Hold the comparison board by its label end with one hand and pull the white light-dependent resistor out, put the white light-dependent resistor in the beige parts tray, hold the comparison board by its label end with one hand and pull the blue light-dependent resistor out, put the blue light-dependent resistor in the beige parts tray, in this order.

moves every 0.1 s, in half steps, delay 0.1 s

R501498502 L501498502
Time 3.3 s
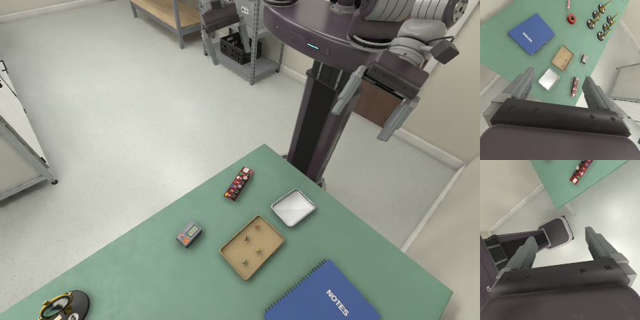C550 R493590426531590470409520464094e504481470 L558580341454574451412470538094e588475399

R503496497499502503500 L497498503500504500500
R506490489497506503496 L489500505497508499494
R509480472494512507500 L479500507495516498500
R514470454492520512497 L471500509493524499494
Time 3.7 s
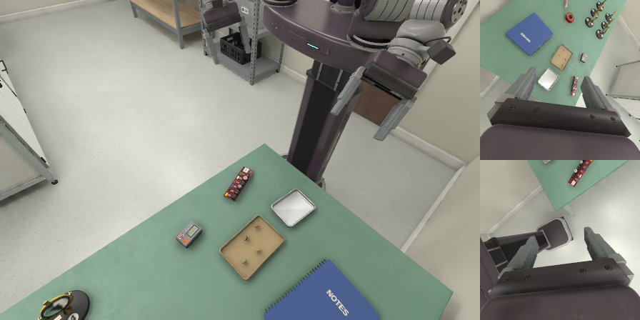C550 R494588424528590468407517467090e506480470 L557581342452573452414471542088e588475398

R521464442490526516500 L463502511491530500500
R525464435490528516496 L459504512490534498494
R526466433489530514500 L456504514490536498500
R525468431485530511497 L456502514490536498494
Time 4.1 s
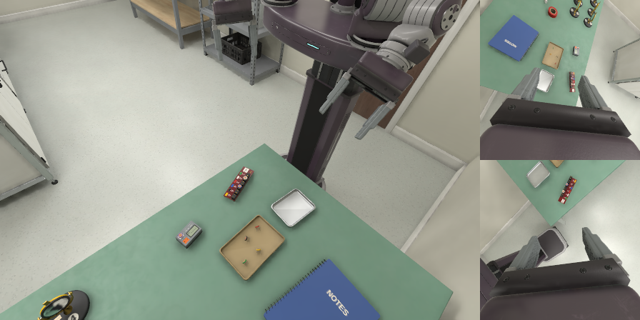C550 R498582411511590459401505484083e515476471 L549582344443571459425476562076e586477395

R526472433484530512500 L456502514490536498500
R527478435482530513496 L456502514490536498494
R527484439481530511500 L456504514490536498500
R525490444483530510495 L456502514490534498493
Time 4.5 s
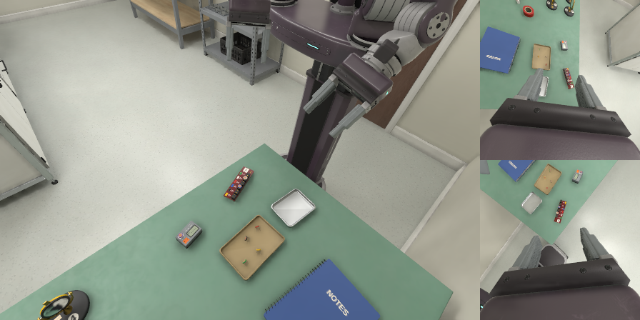C550 R503577396493585448400495506076e523475469 L539583346435570471444482581064e584479391

R520498449482530508500 L457502516490534498500
R518506448477528508495 L455502517490536498493
R513516452474526505500 L455504517490536498500
R508528456471522505496 L457504516490536498493
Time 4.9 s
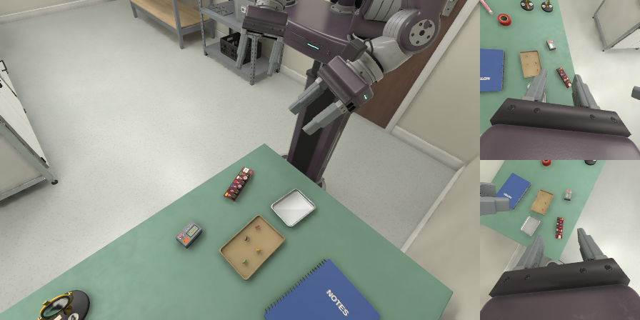C550 R507578384475576440404491528066e529482467 L530584349431570483466489594050e580481388

R503536463468518506500e514584496 L457502518491536500500e487506486
R501542469468516506500e507544497 L458502515491534500495e478510481
R502542475469512504500 L462504513490532498500
R502538479473510504500 L467502511493528499500
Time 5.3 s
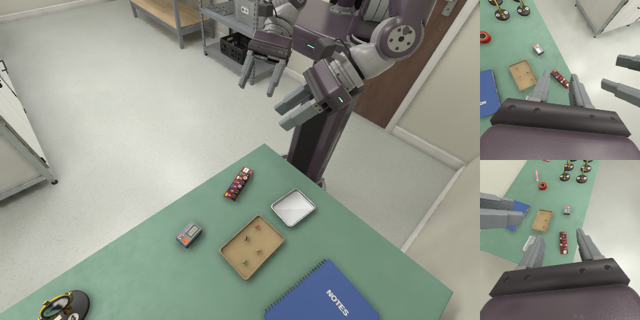C550 R508586376464561429409496542062e532498464 L521585351429570496491496600038e575483384

R499530489479508503500 L476502511496520500500
R500516496486504502497 L485498509496512500500
R501508502492502502497
L498498505498502501497
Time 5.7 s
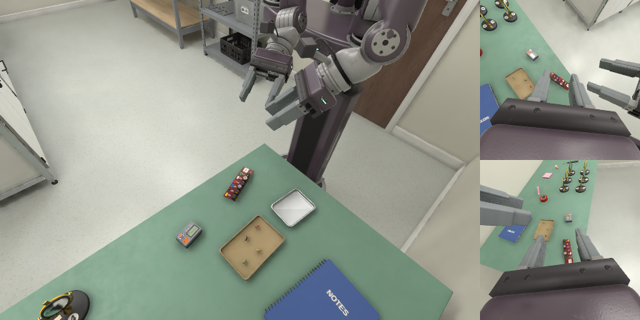C550 R508591373460551424412500547059e533508461 L516585353429571503504500600038e572484382

L500498504500502500497
hold
hold
hold
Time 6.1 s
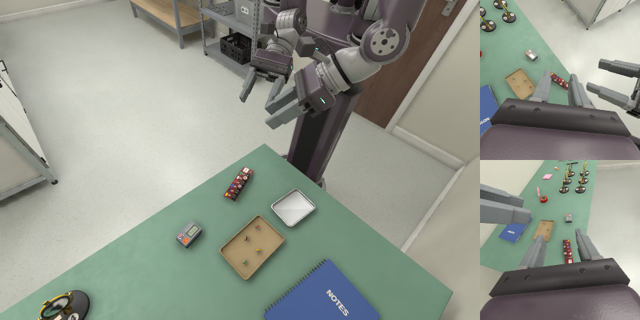C550 R508592373459550424412500547059e533508461 L516585353430571504505500600035e572484382

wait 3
R500498504 L501496506
hold
hold
R500498504
hold
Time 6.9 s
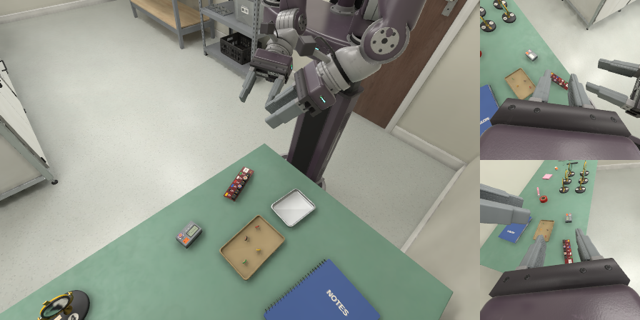C550 R508592373459550424412500547059e533508461 L516585353430571504505500600035e572484382

hold
R502502504 L502502504
R502512504e499514498 L502512504e500514500
R499524503e500526500 L500524504e501526502
R499534503e500536500 L499534503e501536502
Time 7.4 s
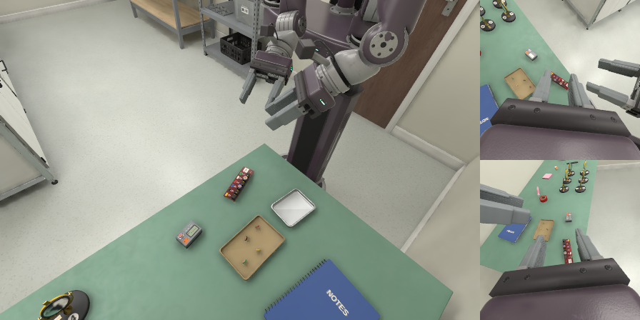C550 R508594373459550424412500547059e533509461 L516587353430571504505500600035e572485382

R499540503e500542500 L499542503e500544500
R502550504e499550498 L502550504e498550496
R502556504e500554496 L502554504e497552495
R502552504e501552497 L501550502e498550496
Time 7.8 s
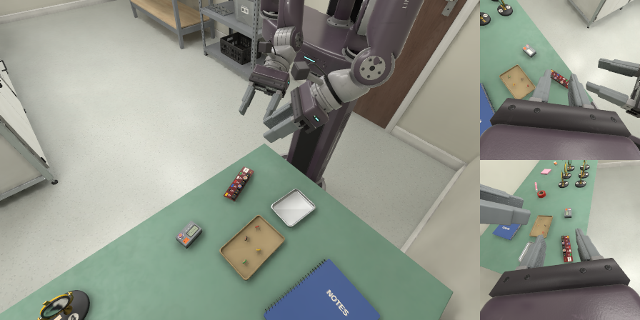C550 R508604373459550424412500547059e533518460 L516598353430571504506500600035e571495382

R499548503e500550500 L499548503e499548498
R499544503e500546500 L500544504e501546502
R500542504e500544500 L500542504e501546502
R502542504e501544502 L501540502e501544502
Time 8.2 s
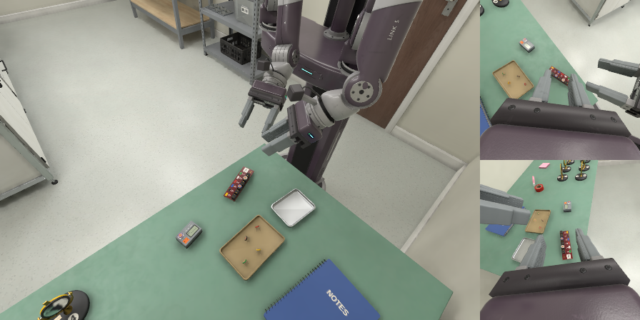C550 R508614373459550424412500547059e533529460 L516608353430571504505500600035e571505381

R502544504e500546500 L501542502e500544500
R499544503e500544500 L501542502e500544500
R499542503e500544500 L499542503e500544500
R499540503e501544502 L500542504e501544502
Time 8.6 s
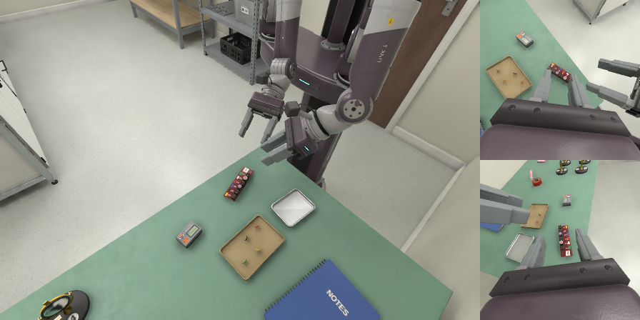C550 R508624373459550424412500547059e533539460 L516618353430571504505500600035e571515381

R502542504e500546500 L500544504e500546500
R502542504e500544500 L502542504e501544502
R502542504e500544500 L501540502e501544502
R499542503e500544500 L501542502e500544500
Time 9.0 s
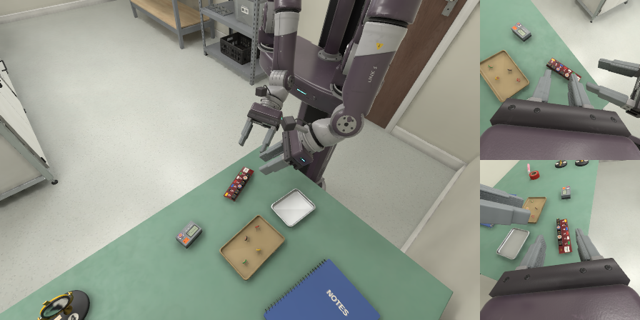C550 R508634373459550424412500547059e533548460 L516627353430571504505500600035e571524381

R499542503e500544500 L499542503e500544500
R499542503e500544500 L499540503e501544502
R501536502e499542503 L499536503e502540504
R501528502e501534506 L502528504e503534507
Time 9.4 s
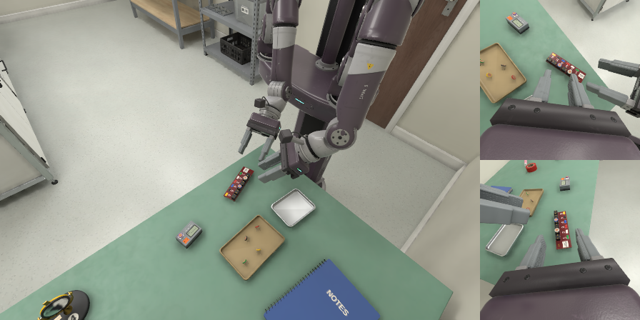C550 R508643373459550424412500547059e533558460 L516637353430571504505500600035e571534381

R502518504e500524504 L502518504e503524505
R500508504e501512502 L502508504
Re499502498
L499500503
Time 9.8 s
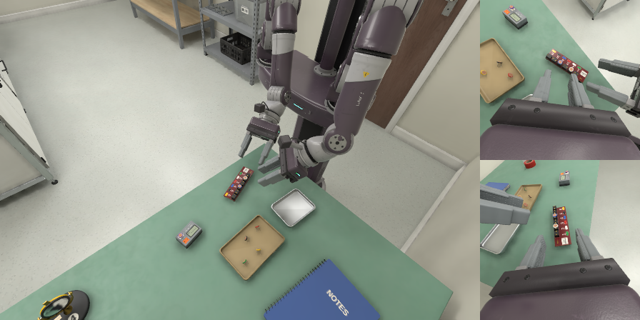C550 R508646373459550424412500547059e533563461 L516640353430571504505500600035e572539383

R501500502
hold
hold
R498502501 L494502507
R496506495500500500496 L486506513500500500494
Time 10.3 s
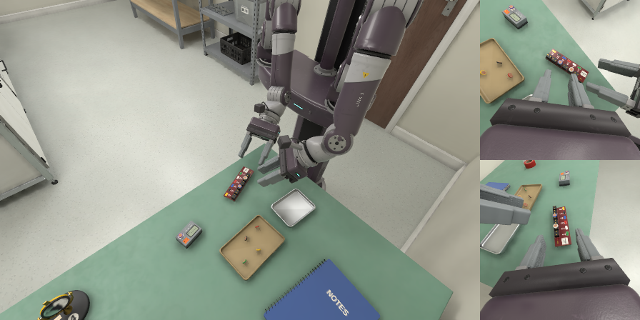C550 R508646373459550424412500547059e533563461 L516640353430571504505500600035e572539382

R491512486 L471512522
R489518481498500501500 L459520530500500500496
R488524484 L455522532
R490524489498500501497 L459520530
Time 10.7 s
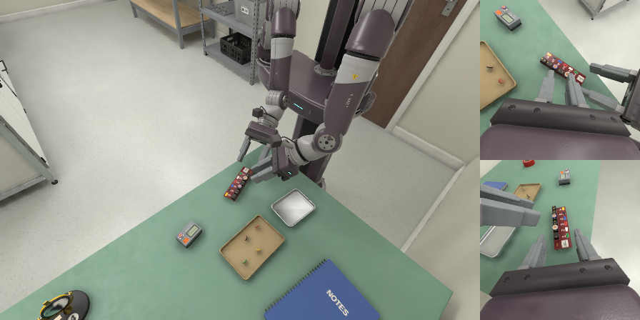C550 R506649370459550424412500547055e533566458 L510643357430571504506500600025e568541383

R496518495 L470512525
R500512500500500500496 L482508517
R501506502 L492502510
R501504502
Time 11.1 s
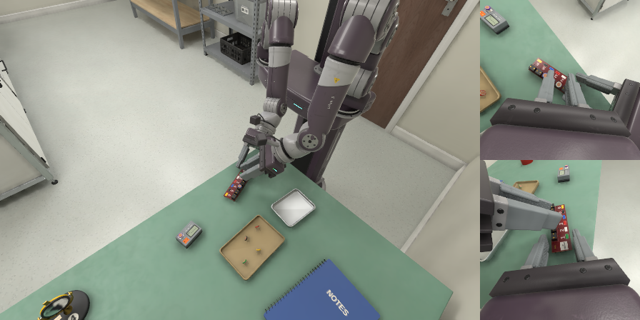C550 R505654368459550424412500547048e532570455 L503647362430571504506500600025e563543384

hold
hold
R502498504500500500497
hold
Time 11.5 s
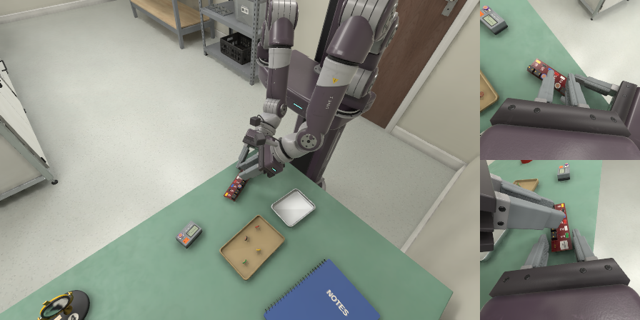C550 R505654368459550424412500547048e532570455 L503647362430571504505500600025e562543384

R501500502
R499500503500500500460
R499498503500500500460
R502500504499500498490
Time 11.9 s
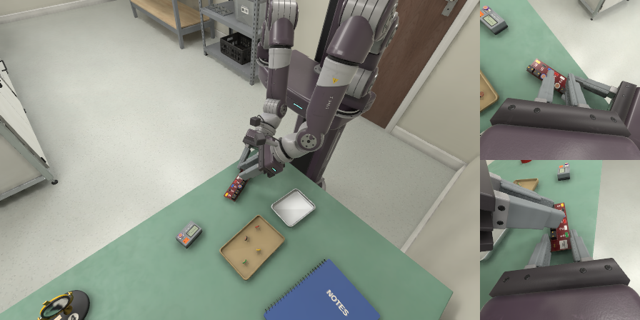C550 R505655368459550424412500547039e532570455 L503647362430571504505500600025e562543384

R501506502501500497490
R501516502504500498490
R501518502
hold
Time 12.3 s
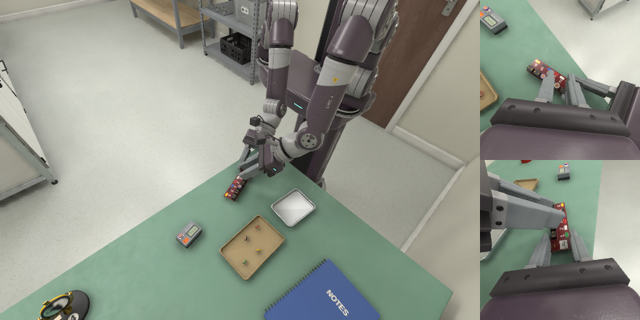C550 R505655368459550424412500547039e532571454 L503646363430571504505500600025e562543384

hold
hold
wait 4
L498500496
L497502495
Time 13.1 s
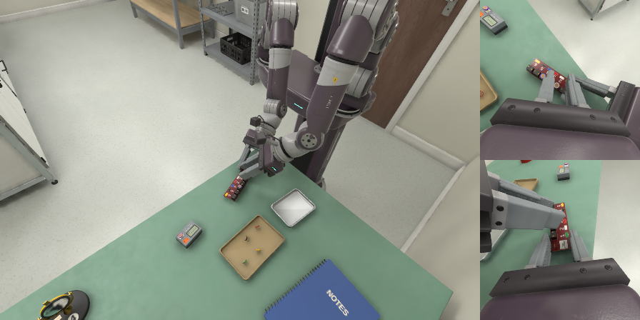C550 R505655368459550424412499547039e532571454 L503647363430571504505500600025e562543384

hold
hold
hold
L499504498500500500496
L500514496
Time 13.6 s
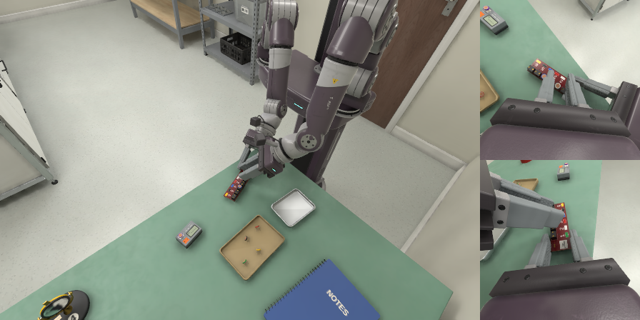C550 R505655368459550424412499548039e532571454 L503647362430571504505500600025e562544384

L502520495500502500497
L501520497
L500514500
L500508500
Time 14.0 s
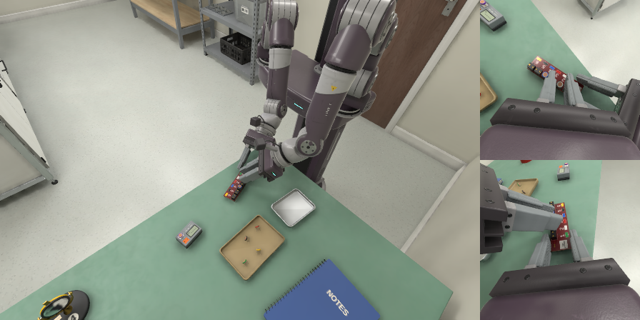C550 R505655368459550424412499548039e532571454 L503650361430571505506500600021e561547381

L500506500500500500495
hold
L499502498500500500495
L500500500
